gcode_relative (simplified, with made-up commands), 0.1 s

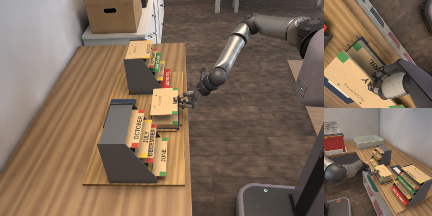R 539 -136 852, 99 10 -13, -13 6 -99, 0, tips 13 32 104, 21 43 105, 6 44 104, -8 32 49. Base. Camera 433 758 1561, 15 -76 -64, -99 -14 -6

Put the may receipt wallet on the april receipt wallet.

G91 G1 X0.0 Y0.0 Z0.0 A0.0 B0.0 C0.0 S0.2
